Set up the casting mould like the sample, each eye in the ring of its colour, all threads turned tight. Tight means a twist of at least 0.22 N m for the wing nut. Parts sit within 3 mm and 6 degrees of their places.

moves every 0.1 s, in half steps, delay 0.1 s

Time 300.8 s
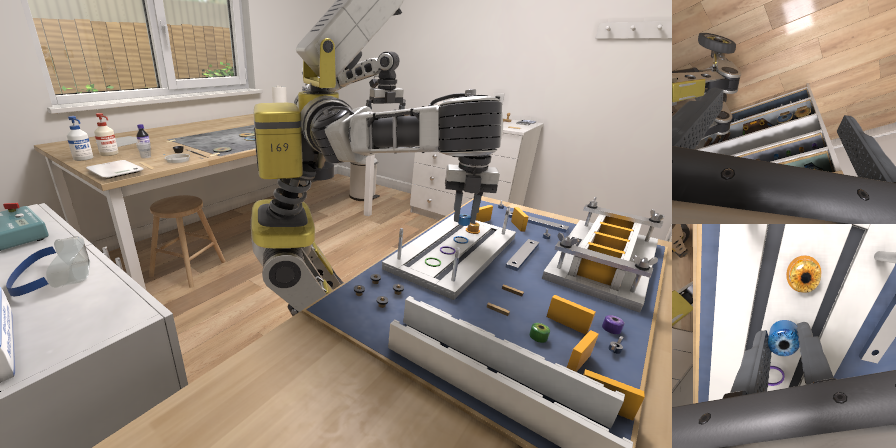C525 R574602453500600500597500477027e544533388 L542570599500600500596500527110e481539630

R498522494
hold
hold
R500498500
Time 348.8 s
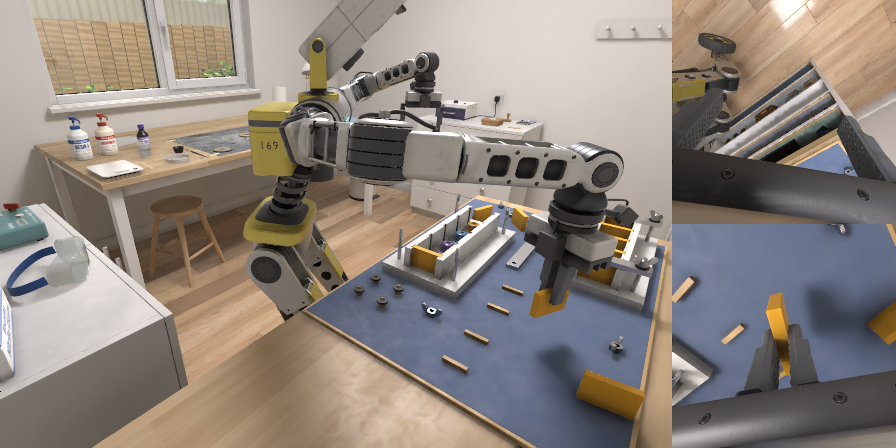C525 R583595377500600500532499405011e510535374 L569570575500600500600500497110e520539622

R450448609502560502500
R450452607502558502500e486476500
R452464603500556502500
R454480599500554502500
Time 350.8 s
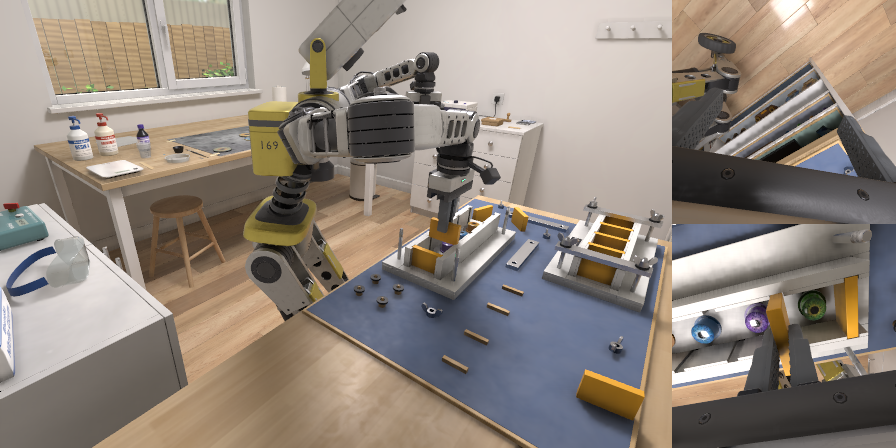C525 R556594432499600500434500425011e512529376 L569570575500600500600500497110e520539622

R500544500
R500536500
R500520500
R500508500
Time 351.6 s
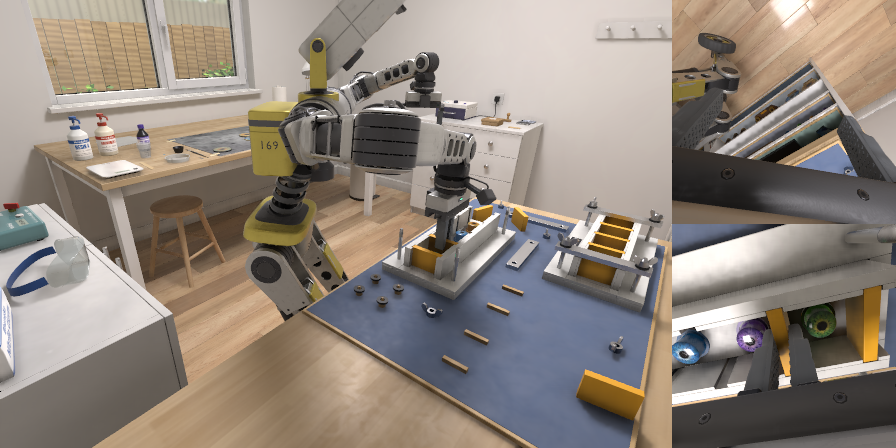C525 R556604432500600500434500425014e514533376 L569570575500600500600500497110e520539622

hold
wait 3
R500480500
R500460498
R496444482
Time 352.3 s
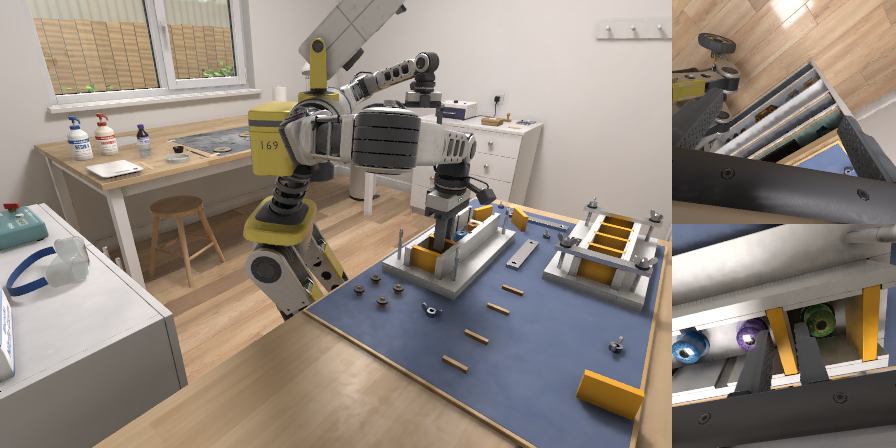C525 R556601432500600500434500425022e513532376 L569570575500600500600500497110e520539622

R493438460500502500500e454486485
R489448434
R486464412500504500504
R484478400500504500500
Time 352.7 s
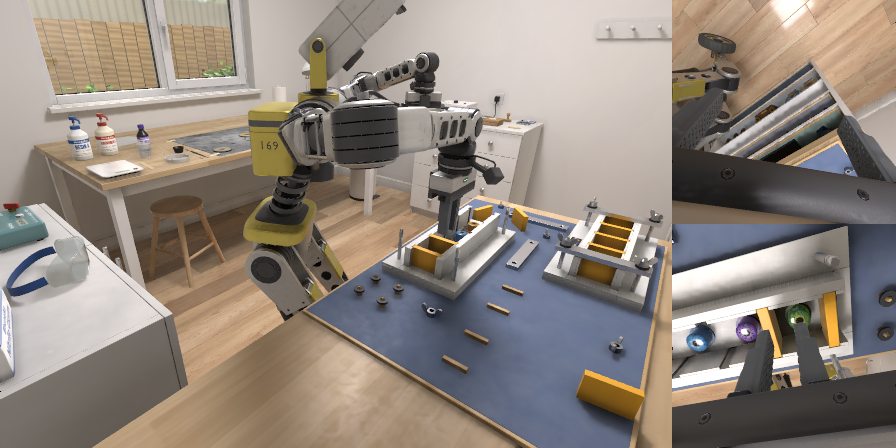C525 R555590424500600500433500426022e504531372 L569570575500600500600500497110e520539622

R482490396498504500500
R482508398498504500500
R482524400498504500500
R484538404500504502500
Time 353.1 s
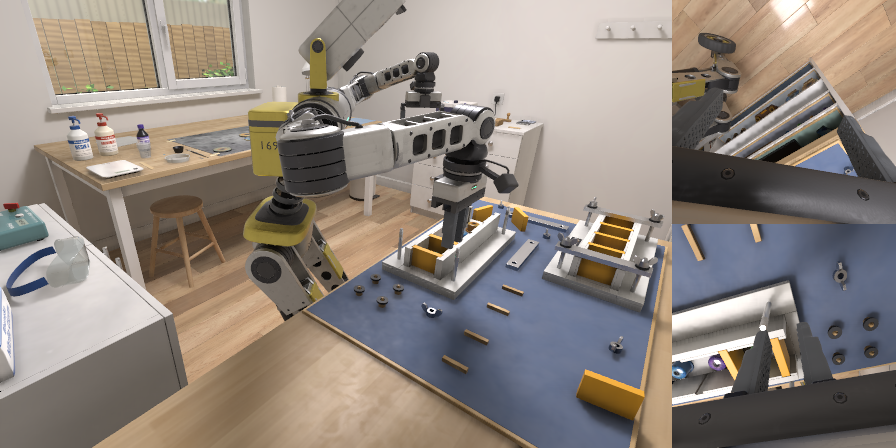C525 R551588403500600500431501428026e488539368 L569570575500600500600500497110e520539622

R484548408500504502500
R486552414498504500500
R486550418498504500500
R489538436
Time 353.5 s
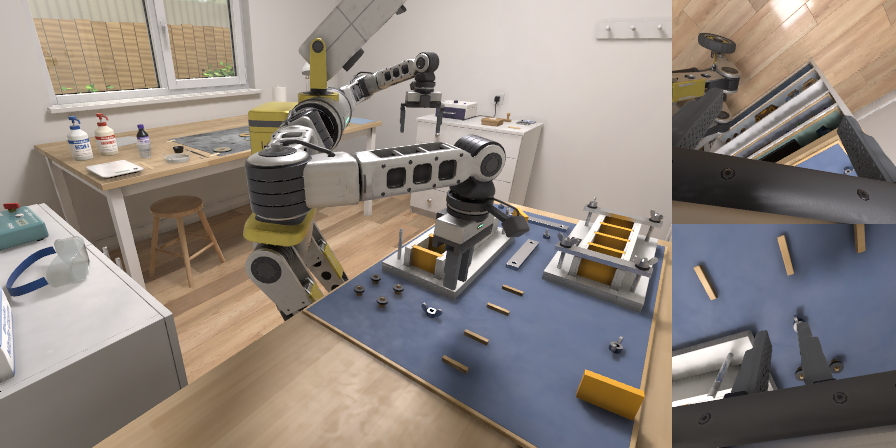C525 R548597383500600500429500430026e478545367 L569570575500600500600500497110e520539622

R493526454
R496512478
R498504492
R500500500
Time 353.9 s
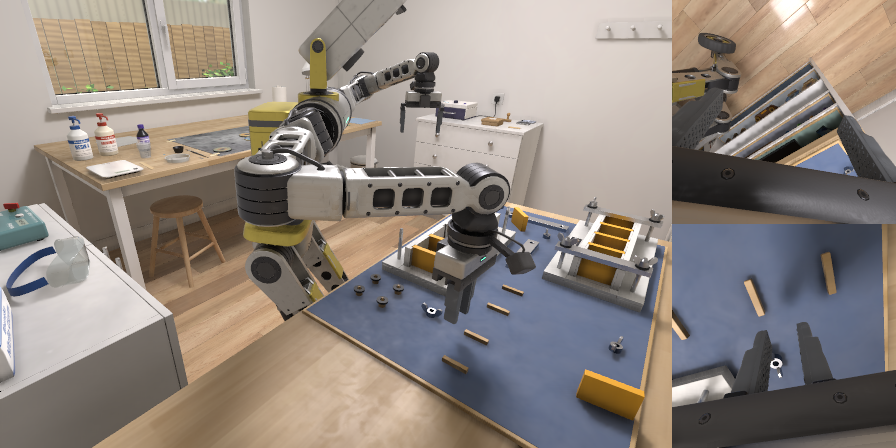C525 R546604372499600500428500431026e475547367 L569570575500600500600500497110e520539622

hold
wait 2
B500500505
B500500518
R502500502 L500500502 B500500535
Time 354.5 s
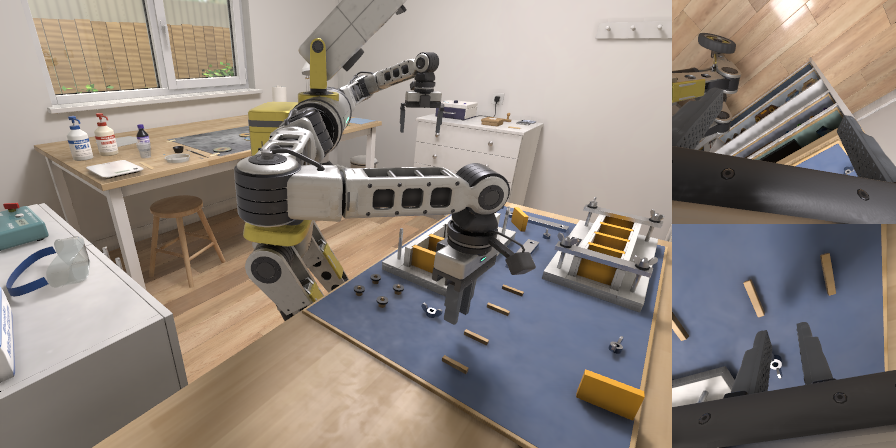C525 R547604373500600500428500430026e475547367 L569570575500600500600500497110e520539622

B500500551
R502500502 B500500561
L498500502 B500500564
B500500560
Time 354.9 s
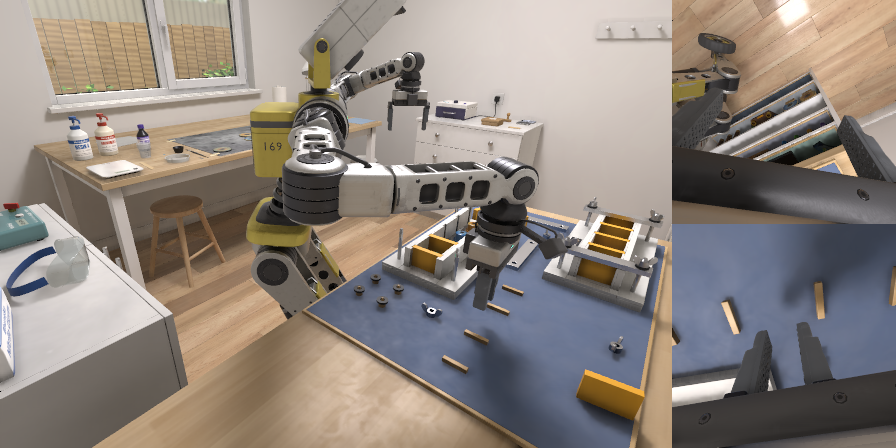C525 R563604384500600500438500421026e493547369 L557570587500600500599500511110e502539627

B500500550
B500500534
R500500498 L502500498 B500500516
R498500496 L504500496
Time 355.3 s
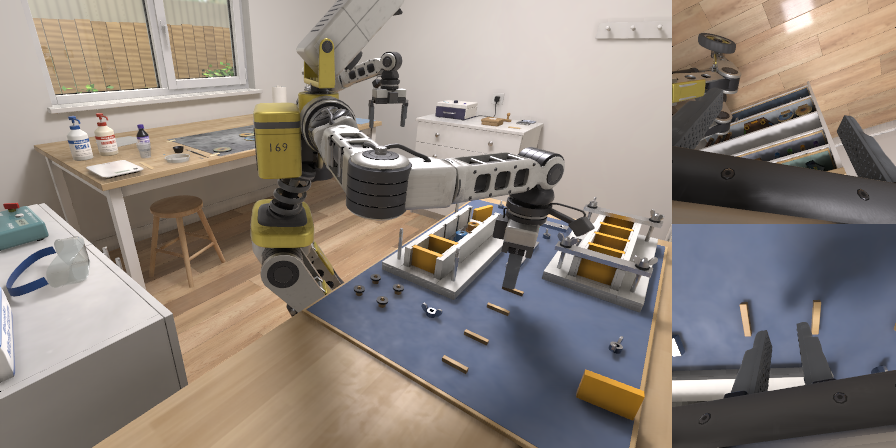C525 R580604398499600500451499413026e512547373 L543570599500600500597500525110e483540629

L502500498
hold
hold
L500500500
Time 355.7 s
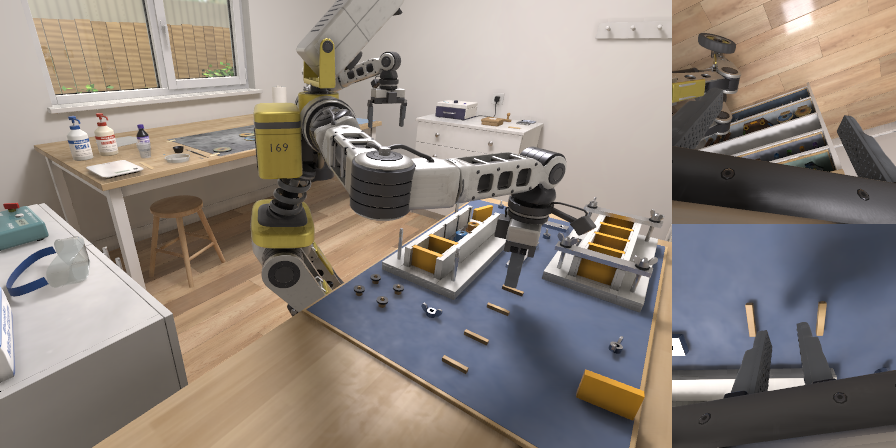C525 R580604398500600500451500413026e513547373 L543570599500600500597500526110e482539629

hold
R500500500500502500500
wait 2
R502498480
R507496458500502500500
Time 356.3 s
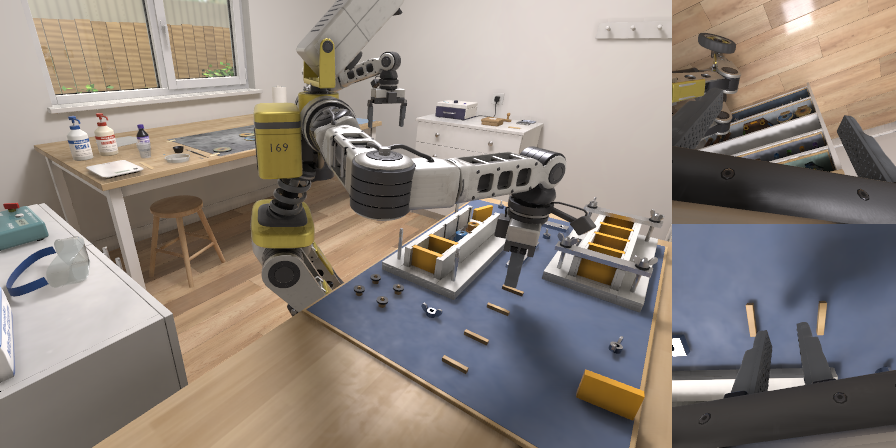C525 R580604398500600500451500413026e513547373 L543570599500600500597500526110e482539629

R509494430
R512492408500504500500
R514492396500504500500
R516490394500504500500
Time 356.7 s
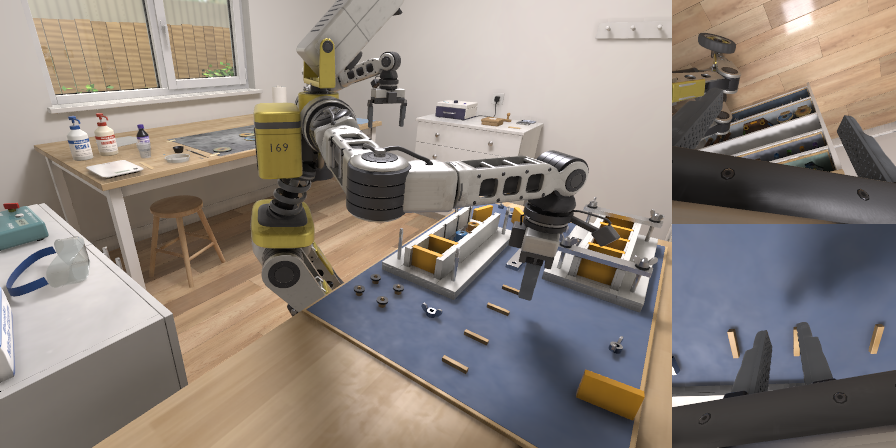C525 R582602385499600500449500414026e511548372 L543570599500600500597500526110e482539629

R516490392500504500500
R516490392498504498500
R516492392498504498500
R516492394498504500500
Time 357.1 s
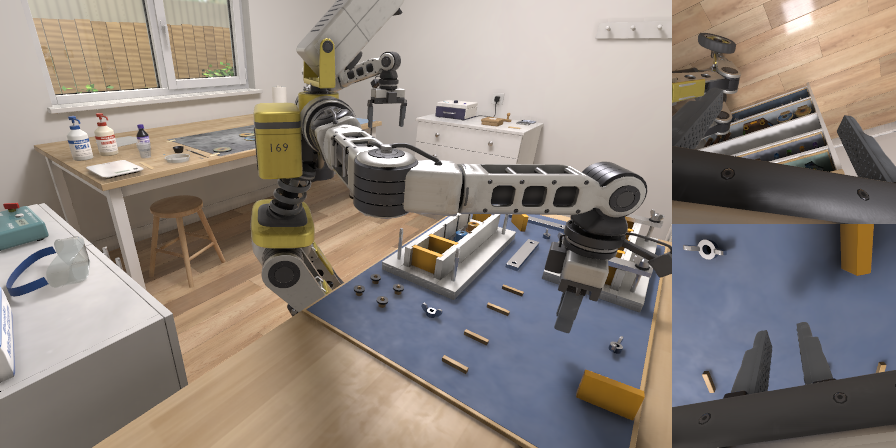C525 R585600362500600501446500416026e514546373 L543570599500600500597500526110e482539629

R516496404
R514500422498502500500
R509512450e542490519
R504522476e520494512
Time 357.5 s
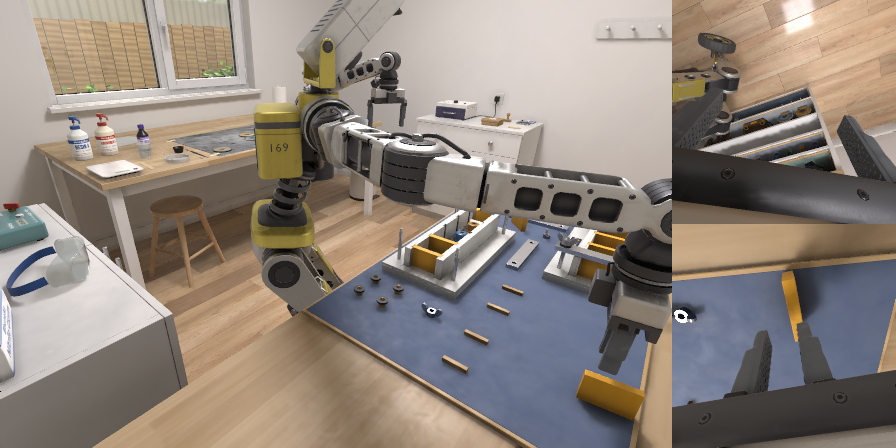C525 R588599342500600501444500417026e526543377 L543570599500600500597500526110e482539629

R502516492
R502506498
hold
hold
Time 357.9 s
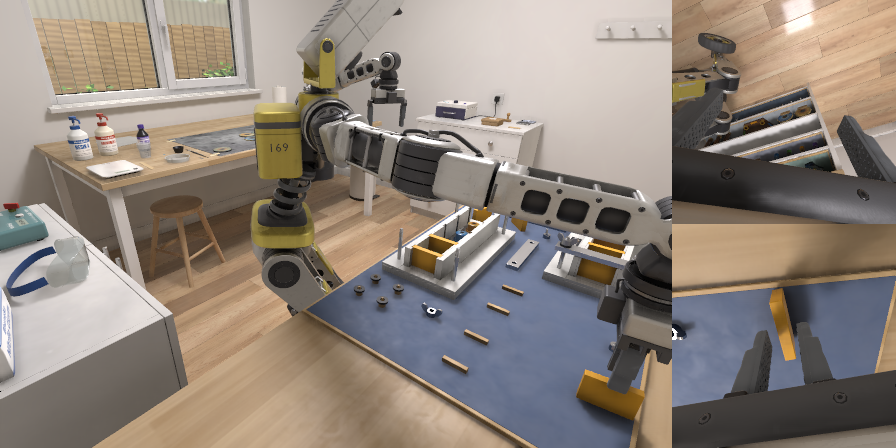C525 R589602339500600500444500417026e529543378 L543570599500600500597500526110e482539629

R498512502500502500500
R498524502
R498530502
R500526502
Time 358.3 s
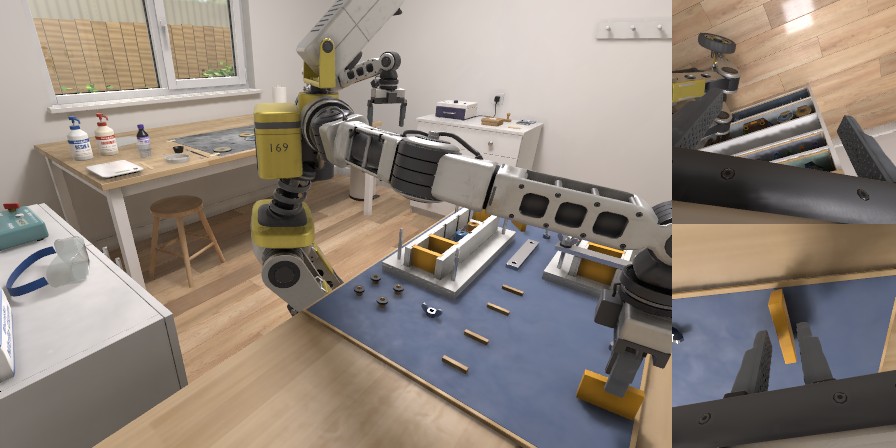C525 R589606339500600500444500417026e529544378 L543570599500600500597500526110e482539629

R500516500
R500506500
hold
R500500500500500498474
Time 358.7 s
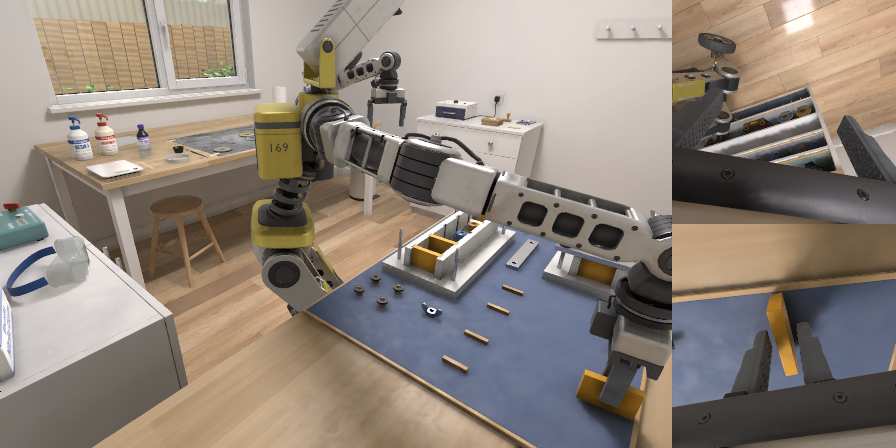C525 R589609339500600500444500417026e529544378 L543570599500600500597500526110e482539629

hold
R500500500500500500500
hold
R500500500
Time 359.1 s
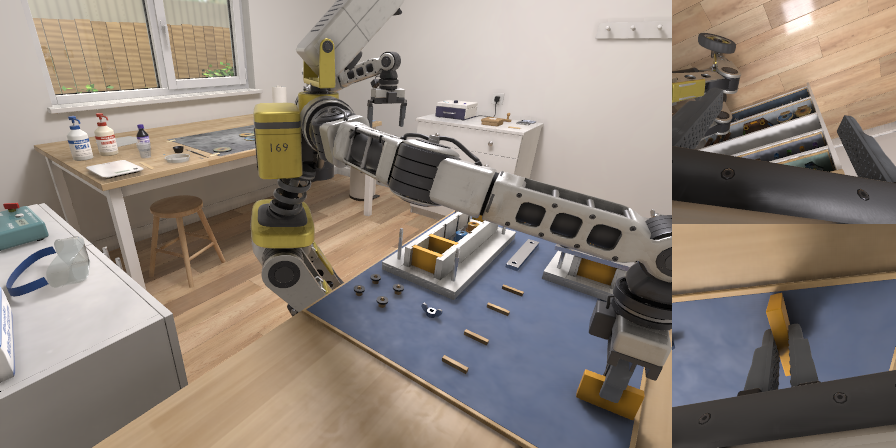C525 R589609339500600500444500417011e528544378 L543570599500600500597500526110e482539629

hold
hold
R500484506
R498468516
R491466542500502500500
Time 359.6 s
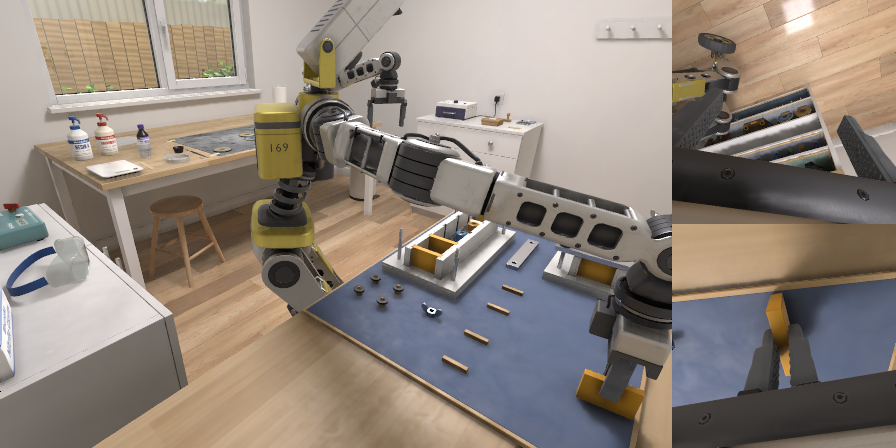C525 R589608340500600500444500417011e528544378 L543570598500600500597500526110e482539629

R487474568
R482478588500502500500
R482478600502504500500
R480478604502504500500
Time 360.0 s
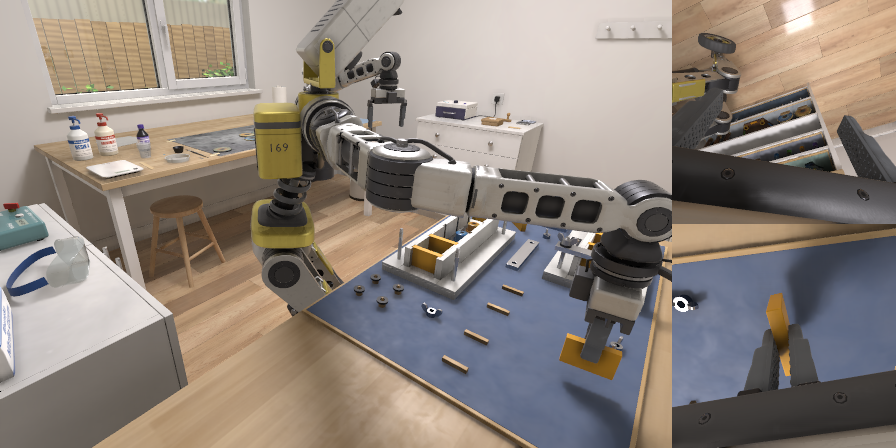C525 R586601352500600499443500418011e517545374 L543570599500600500597500526110e482539629

R480480604502504502500
R480480604502504502500
R480480606
R480480606502502500500
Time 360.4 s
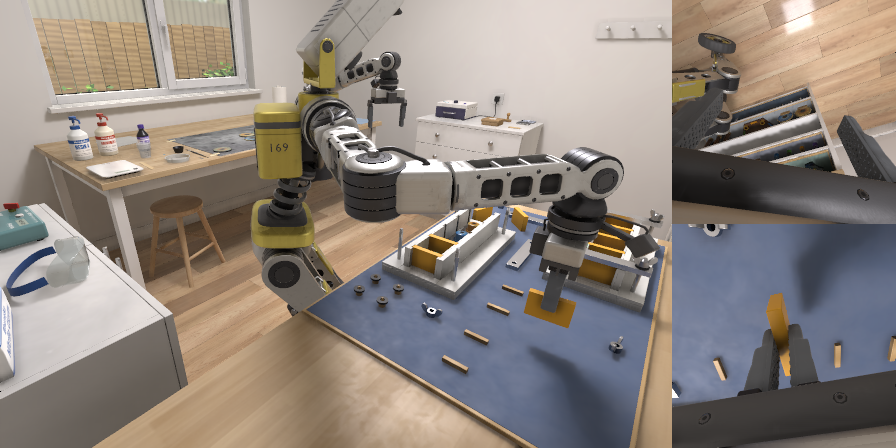C525 R582597374500600499440500420011e510548372 L543570599500600500597500526110e482539629

R480480606502504500500
R482480604502504502500
R482482604502504502500
R482482606
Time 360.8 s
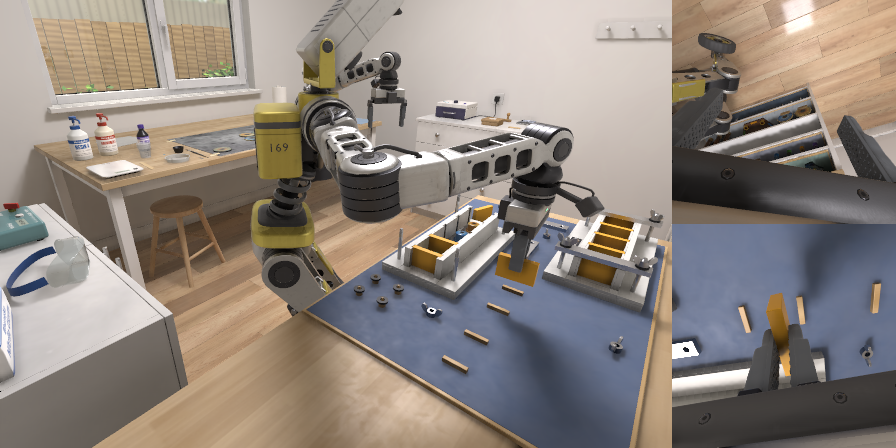C525 R577592398501600500438500422011e511547372 L543570599500600500597500526110e482539629

R480482606502502502500
R480486606500504502500
R480490606e548474515
R480494604502504500500e554466521
